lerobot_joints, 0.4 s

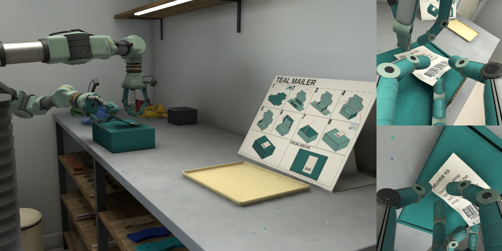R joints 96 -4 -97 38 -116 109 1, 635 1 123, 0 0 -100, -100 -9 0, 23, tips 0 -20 147, 17 9 146, -17 10 146. L joints 42 40 -54 117 -148 32 -29, 548 22 131, 59 -79 -19, -41 -49 77, 30, tips 0 23 147, 19 -11 147, -20 -11 147. Torso joints 360. Base. Camera 235 -1400 330, 40 90 -18, 91 -40 0
{"right_j1.pos": 95.8, "right_j2.pos": -3.9, "right_j3.pos": -96.7, "right_j4.pos": 37.9, "right_j5.pos": -116.3, "right_j6.pos": 109.3, "right_j7.pos": 1.2, "right_grip.pos": 16, "right_thumb_x.pos": 0.0, "right_thumb_y.pos": -20.2, "right_thumb_z.pos": 146.8, "right_index_x.pos": 17.1, "right_index_y.pos": 9.5, "right_index_z.pos": 146.2, "right_middle_x.pos": -16.7, "right_middle_y.pos": 9.7, "right_middle_z.pos": 146.3, "left_j1.pos": 42.5, "left_j2.pos": 40.1, "left_j3.pos": -54.3, "left_j4.pos": 117.5, "left_j5.pos": -147.8, "left_j6.pos": 32.1, "left_j7.pos": -29.0, "left_grip.pos": 21, "left_thumb_x.pos": 0.0, "left_thumb_y.pos": 22.9, "left_thumb_z.pos": 146.8, "left_index_x.pos": 19.4, "left_index_y.pos": -11.2, "left_index_z.pos": 146.7, "left_middle_x.pos": -19.9, "left_middle_y.pos": -11.5, "left_middle_z.pos": 146.6, "t1.pos": 360.2, "forward.pos": 0.0, "left.pos": 0.0, "turn_left.pos": 0.0}

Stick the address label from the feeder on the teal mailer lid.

{"right_j1.pos": 95.8, "right_j2.pos": -3.9, "right_j3.pos": -96.7, "right_j4.pos": 37.9, "right_j5.pos": -116.3, "right_j6.pos": 109.3, "right_j7.pos": 1.2, "right_grip.pos": 17, "right_thumb_x.pos": 0.0, "right_thumb_y.pos": -20.0, "right_thumb_z.pos": 146.3, "right_index_x.pos": 17.5, "right_index_y.pos": 9.6, "right_index_z.pos": 146.3, "right_middle_x.pos": -17.6, "right_middle_y.pos": 10.4, "right_middle_z.pos": 146.5, "left_j1.pos": 36.0, "left_j2.pos": 36.4, "left_j3.pos": -47.8, "left_j4.pos": 122.4, "left_j5.pos": -162.9, "left_j6.pos": 42.7, "left_j7.pos": -24.7, "left_grip.pos": 21, "left_thumb_x.pos": 0.0, "left_thumb_y.pos": 22.9, "left_thumb_z.pos": 146.5, "left_index_x.pos": 19.6, "left_index_y.pos": -11.2, "left_index_z.pos": 146.6, "left_middle_x.pos": -20.1, "left_middle_y.pos": -11.4, "left_middle_z.pos": 146.5, "t1.pos": 360.1, "forward.pos": -0.1, "left.pos": -0.1, "turn_left.pos": 0.0}
